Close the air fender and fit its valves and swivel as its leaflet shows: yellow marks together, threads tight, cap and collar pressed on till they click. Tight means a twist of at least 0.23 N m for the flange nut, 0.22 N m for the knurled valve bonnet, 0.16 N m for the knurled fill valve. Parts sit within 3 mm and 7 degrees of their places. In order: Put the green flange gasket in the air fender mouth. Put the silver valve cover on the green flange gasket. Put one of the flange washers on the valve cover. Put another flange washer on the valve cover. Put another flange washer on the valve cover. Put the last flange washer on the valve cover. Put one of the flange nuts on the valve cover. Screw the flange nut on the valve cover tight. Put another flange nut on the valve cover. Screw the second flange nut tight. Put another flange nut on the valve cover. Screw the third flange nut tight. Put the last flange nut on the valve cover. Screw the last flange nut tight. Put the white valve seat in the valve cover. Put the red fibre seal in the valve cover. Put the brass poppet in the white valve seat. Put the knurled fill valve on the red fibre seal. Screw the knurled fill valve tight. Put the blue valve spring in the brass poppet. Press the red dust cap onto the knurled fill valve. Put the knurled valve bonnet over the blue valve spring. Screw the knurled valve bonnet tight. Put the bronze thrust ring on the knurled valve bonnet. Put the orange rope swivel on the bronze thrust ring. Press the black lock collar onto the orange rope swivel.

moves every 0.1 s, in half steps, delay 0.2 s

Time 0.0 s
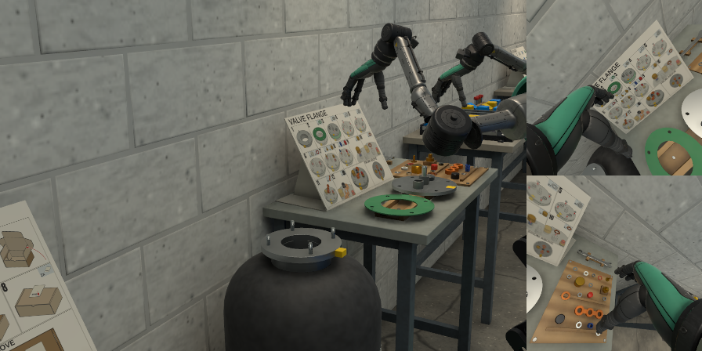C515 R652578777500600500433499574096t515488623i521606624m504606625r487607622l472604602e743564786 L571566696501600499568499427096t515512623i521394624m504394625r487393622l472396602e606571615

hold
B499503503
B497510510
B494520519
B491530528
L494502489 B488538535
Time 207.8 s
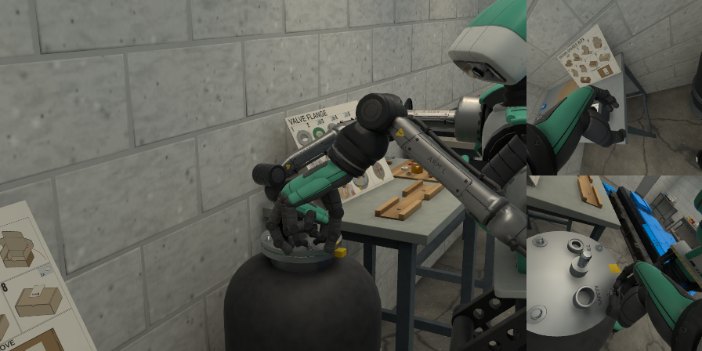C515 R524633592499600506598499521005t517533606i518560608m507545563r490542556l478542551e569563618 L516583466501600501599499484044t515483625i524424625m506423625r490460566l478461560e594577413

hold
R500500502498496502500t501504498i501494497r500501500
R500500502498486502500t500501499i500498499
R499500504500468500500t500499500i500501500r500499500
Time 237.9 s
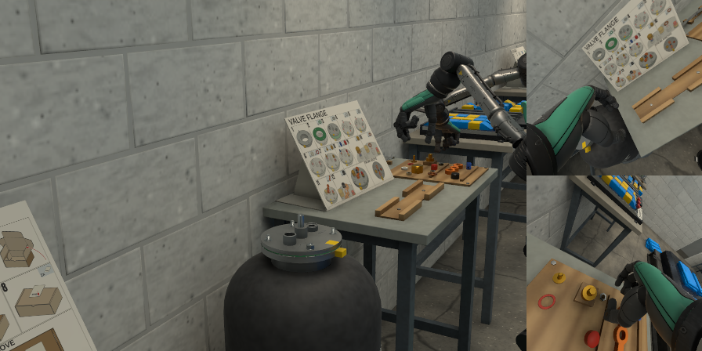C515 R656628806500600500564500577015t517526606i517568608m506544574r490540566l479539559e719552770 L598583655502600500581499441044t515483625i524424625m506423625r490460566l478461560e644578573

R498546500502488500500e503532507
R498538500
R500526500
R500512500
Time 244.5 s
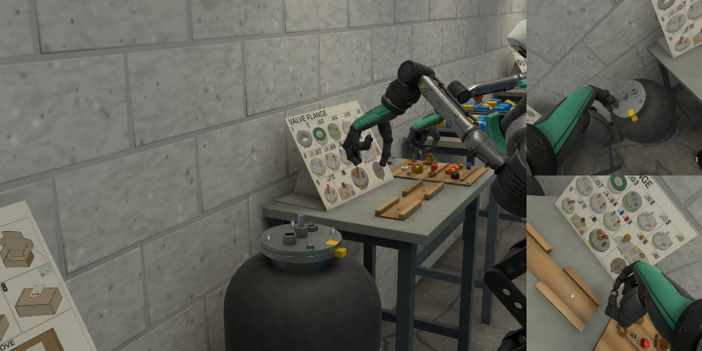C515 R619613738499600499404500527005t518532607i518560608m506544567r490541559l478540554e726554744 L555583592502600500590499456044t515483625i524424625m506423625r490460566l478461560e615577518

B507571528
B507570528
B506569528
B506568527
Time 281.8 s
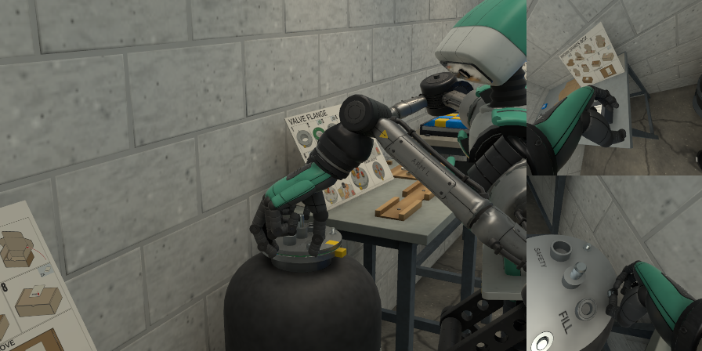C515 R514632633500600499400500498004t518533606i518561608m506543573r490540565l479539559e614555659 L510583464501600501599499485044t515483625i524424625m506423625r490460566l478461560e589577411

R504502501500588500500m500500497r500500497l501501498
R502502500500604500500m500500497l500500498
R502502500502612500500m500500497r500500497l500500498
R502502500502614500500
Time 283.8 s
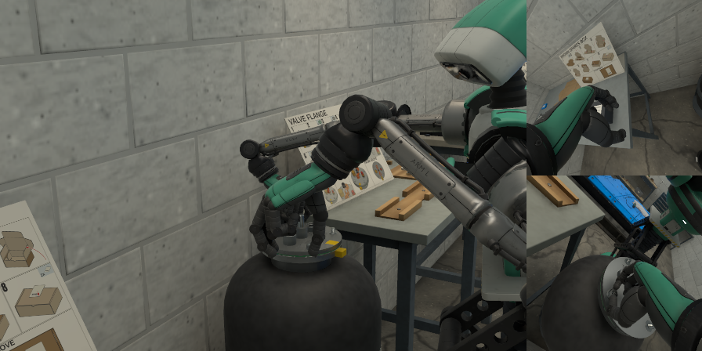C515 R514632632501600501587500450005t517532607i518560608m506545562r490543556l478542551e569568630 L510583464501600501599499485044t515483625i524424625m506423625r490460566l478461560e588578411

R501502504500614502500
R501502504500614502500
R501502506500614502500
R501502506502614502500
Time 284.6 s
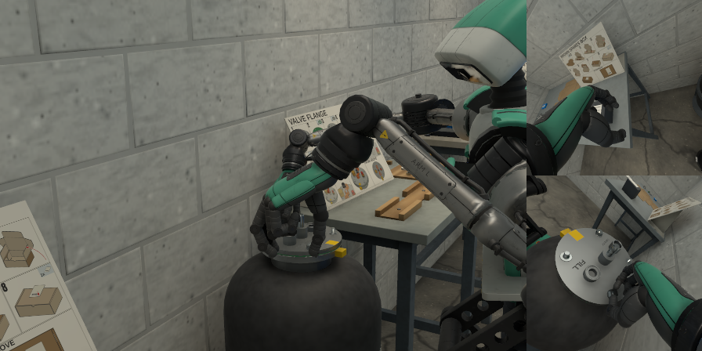C515 R514633632502600500455501411005t517533606i518560609m506545562r490543556l478542551e600568655 L510583464501600501599499485044t515483625i524424625m506423625r490460566l478461560e588578411

hold
R502500502500494502500t501503499i501496498
R502500502502486502500t500501500i500499500
R502498502502468502500t500499500i500501500
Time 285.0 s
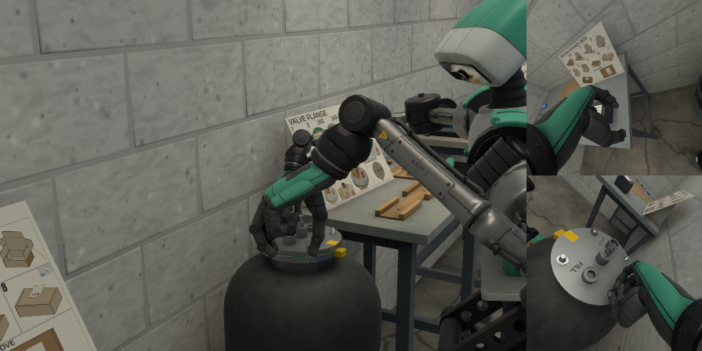C515 R514633632502600499452500412005t517533606i518561609m506545562r490543556l478542551e603567656 L509583464501600501599499485044t515483625i524424625m506423625r490460566l478461560e588578411

R502498500500448502500t500498500i500502500
R500498500500422502500t500496500i500502500e430502464
R500496500500404500500t500496500i500503500
R498492500502394500500t499496500i499505499m500499503r500498502l500499502
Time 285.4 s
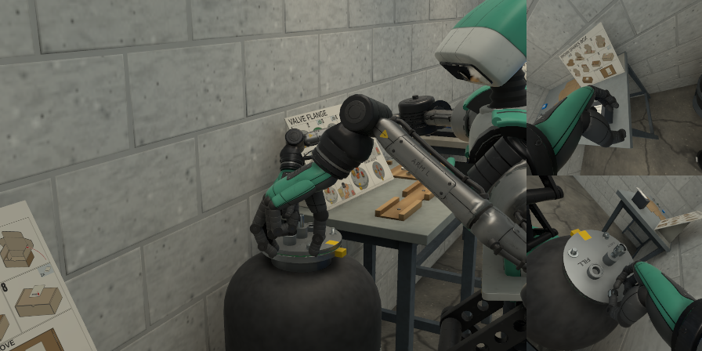C515 R514632633501600500478500402007t517532606i518562609m506545562r490543556l478542551e598568654 L510583464501600501599499485044t515483625i524424625m506423625r490460566l478461560e588578411

R498494498500392500500t500497500m500498507r500499504l501498503
R500496498500392500500i500502499m500499509r500498507l501498505
R500498498502392500500m500499507r500499506l500499503
R500498500502392500500m500500505r500499503
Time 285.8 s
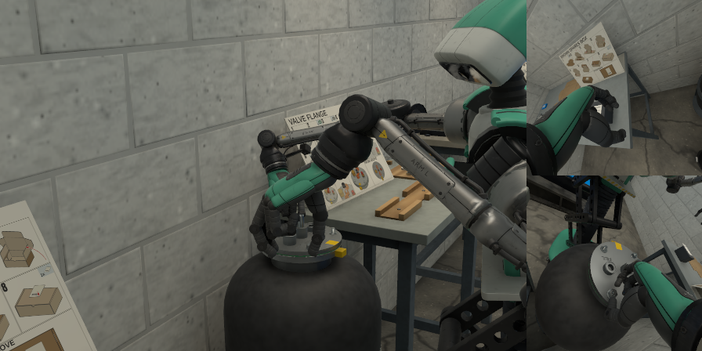C515 R514631633500600500550500413013t517527606i517567608m506543567r490542558l478540553e580569642 L510583464501600501599499485044t515483625i524424625m506423625r490460566l478461560e588578411

R500498500502392498500r500500502l500500502
R500498500502392500500m500501502r500500502e482476476
R500498500502392500500e493460493
R502498502502392500500r500500502l500500502
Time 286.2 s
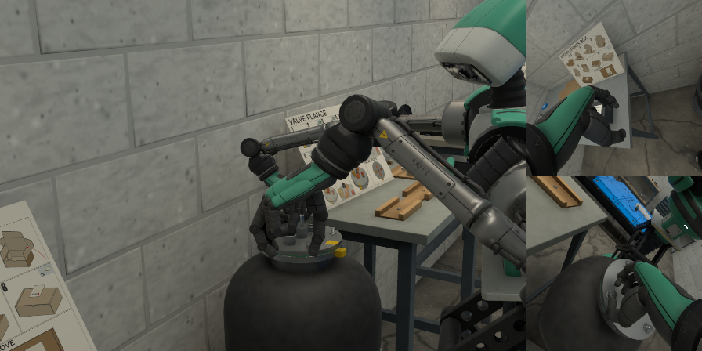C515 R514631632500600500596500472013t517527606i518567608m506543573r490541563l478539557e569568630 L510583464501600501599499485044t515483625i524424625m506423625r490460566l478461560e588578411

R502500502502394500500
R502498502500394500500
R500498502500394500500l501500501
R502500500500394500500
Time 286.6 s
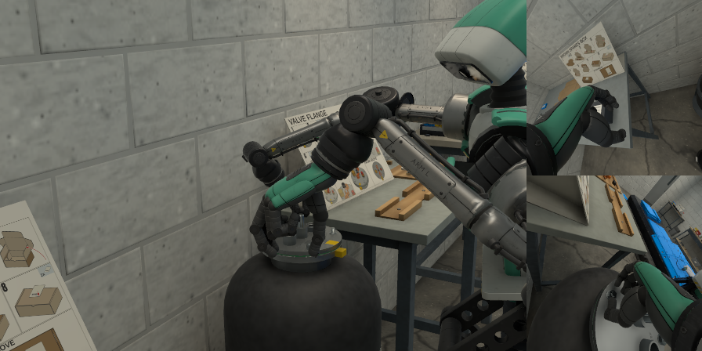C515 R514631633499600500588501547013t517527606i518567608m506544574r490541566l478539559e570560632 L510583464501600501599499485044t515483625i524424625m506423625r490460566l478461560e589577411

R502500500500394500500
R500498500500394500500
R500498500500394500500
R500498500500394500500
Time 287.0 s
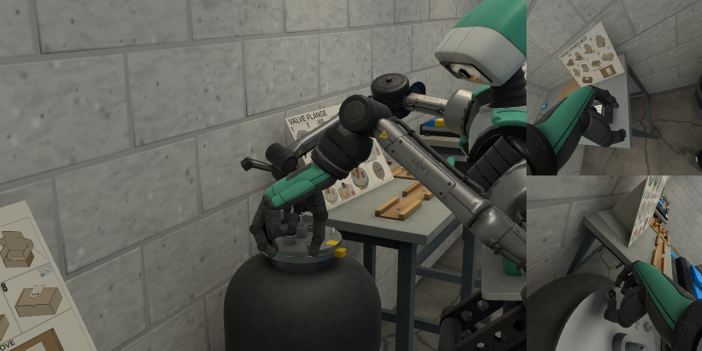C515 R514631633499600500531500595013t517527606i518567608m506544574r490541566l479539559e578553639 L510583464501600501599499485044t515483625i524424625m506423625r490460566l478461560e588577411

R502500500500394502500
R502500500500394502500
R502500500498394500500e590526551
R500502500498394500500
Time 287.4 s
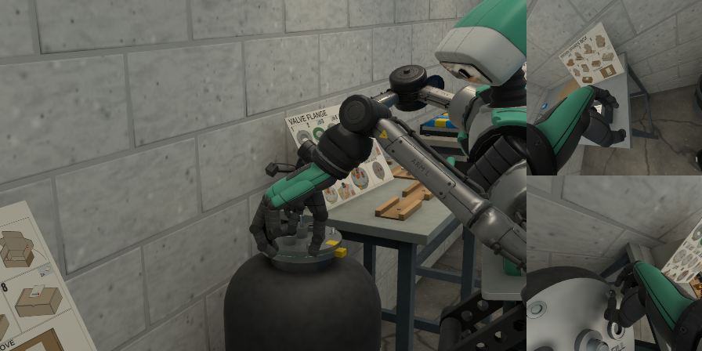C515 R514631633499600500456500590013t517527606i518567608m506544574r490541566l479539559e591549649 L510583464501600501599499485044t515483625i524424625m506423625r490460566l478461560e589577411

R500506502498396502500e583536535
R498506502498404502500
R499506504498414502500
R497502504498434502500
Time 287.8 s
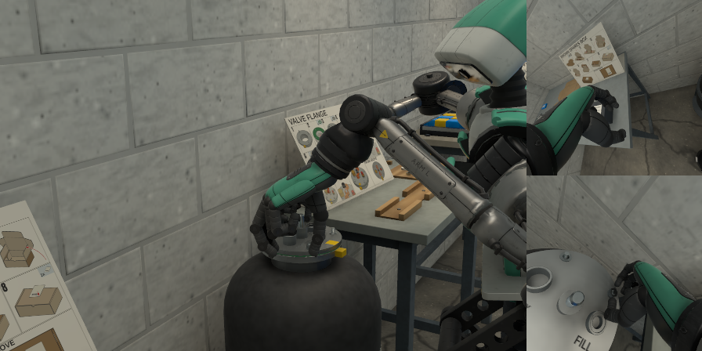C515 R514632632501600500407501536013t517527606i518567608m506544574r490541566l479539559e608554658 L510583464501600501599499485044t515483625i524424625m506423625r490460566l478461560e588578411

R499502504498466502500
hold
hold
R500500502500500500500
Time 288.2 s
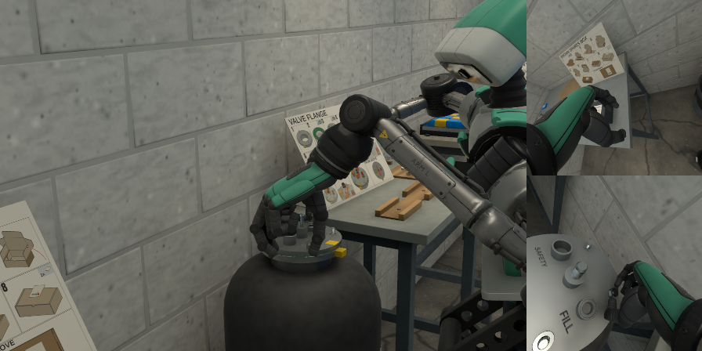C515 R514633632500600500400500498013t517527606i518567608m506544574r490541566l479539559e614556659 L510583464501600501599499485044t515483625i524424625m506423625r490460566l478461560e588578411

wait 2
Rt500505500i500495500
R500498500
Ri500495500
Ri500495500
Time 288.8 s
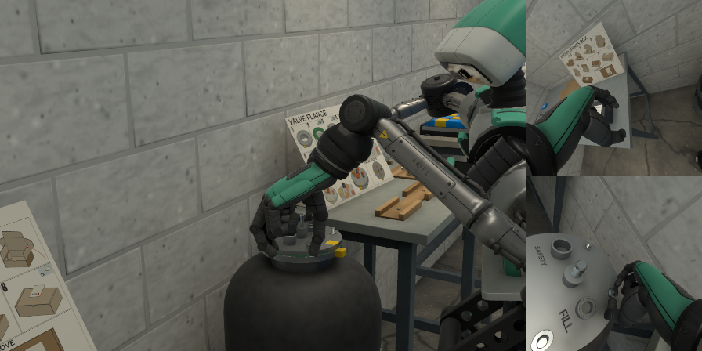C515 R514633633500600500400500498012t517528606i518566608m506544574r490541566l479539559e614556659 L510583464501600501599499485044t515483625i524424625m506423625r490460566l478461560e588578411

Rt500501500i500499500
Rt500501500
Rt500503500
Rt500503500
Rt500503500
Rt500503500
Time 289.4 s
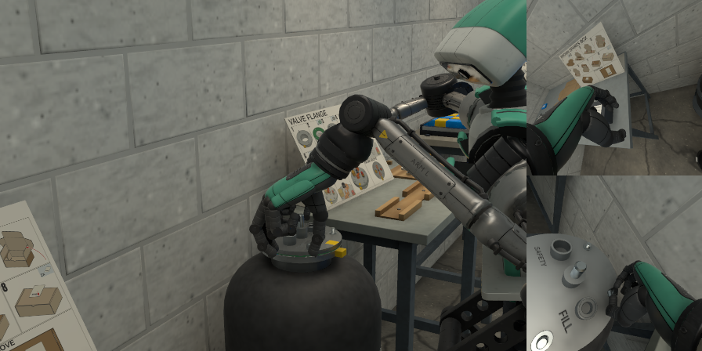C515 R514633633500600500400500498004t517534606i518562608m506544574r490541566l479539559e614556659 L510583464501600501599499485044t515483625i524424625m506423625r490460566l478461560e588578411

Rt501500499i501497499
Rt501502498i501495498m500500498r500500498l500500498
Rt501504497i501492497m500500497r500500497
R500500498m500500497l501500497
R502500498500516500500m500500497r500500497e498508500
R502502498500550500500m500500497r500500497l501501498e498528502
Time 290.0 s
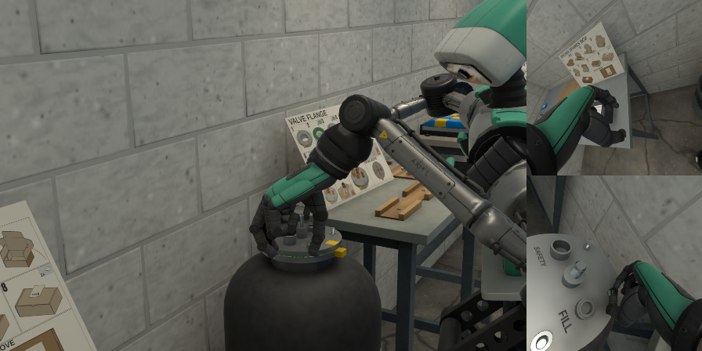C515 R514633633500600500400500498004t518534606i518562608m506544572r490541564l479539558e614556659 L510583464501600501599499485044t515483625i524424625m506423625r490460566l478461560e588578411

R502502500500578500500m500500497l500500498
R502502500500598500500m500500497r500500497l500500498
R500502500500608500500
R500502500502614500500t500506497m500500497r500501497l500501498
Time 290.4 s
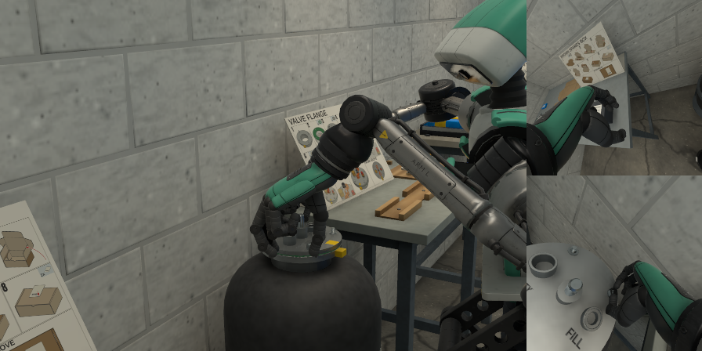C515 R514633633500600499406500535004t518534606i518562608m506544568r490541561l479540555e613559659 L510583464501600501599499485044t515483625i524424625m506423625r490460566l478461560e588578411

R500500500502614500500
R500500500502614498500m500500497r500501498l500501498e406504451
R500500500500614498500
R500500500502614500500m500501498r499501498l500501498
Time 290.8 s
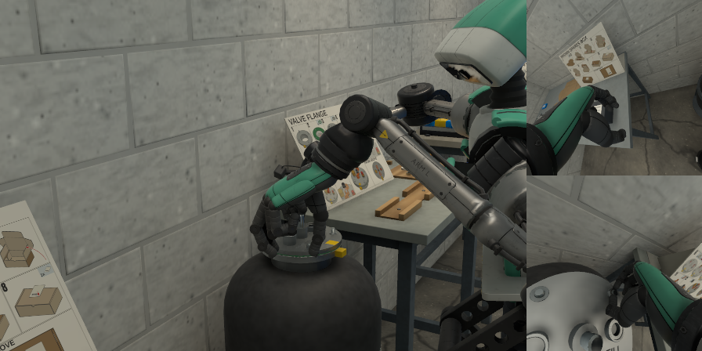C515 R514633633499600499460500592004t517533606i518561608m506544565r490541558l479541553e598561654 L510583464501600501599499485044t515483625i524424625m506423625r490460566l478461560e588578411

R500502500502614500500e430516443
R502502500500614498500e432496440
R502502502500614498500e437478437
R500500502500614498500e449488441
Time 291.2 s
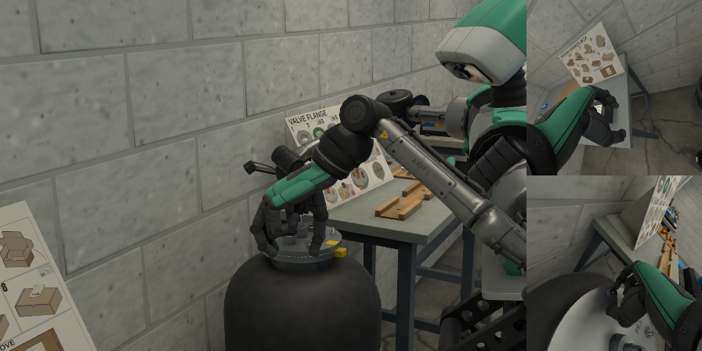C515 R514633632498600500539500592005t517533606i518561608m506545563r490542556l478542551e581563644 L510583464501600501599499485044t515483625i524424625m506423625r490460566l478461560e589577411

R500500502500614498500e458504447
R500500502500614500500
R499500504502614500500
R501500504500614500500
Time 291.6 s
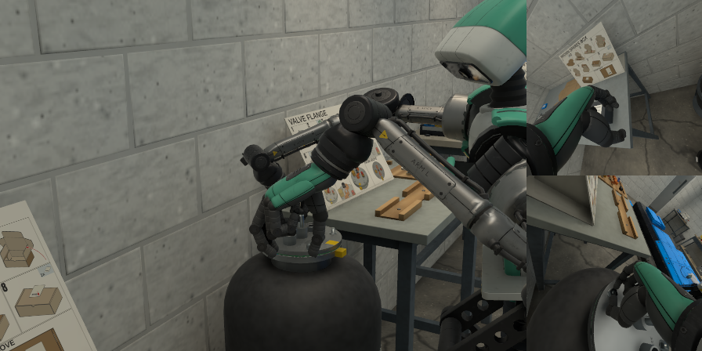C515 R514633632500600501593500536005t517533606i518561608m506545563r490542556l478542551e570561632 L510583464501600501599499485044t515483625i524424625m506423625r490460566l478461560e589577411

R502500502500614500500
R502502502500614500500
R501502504500614500500
R501502504500614502500e555496572
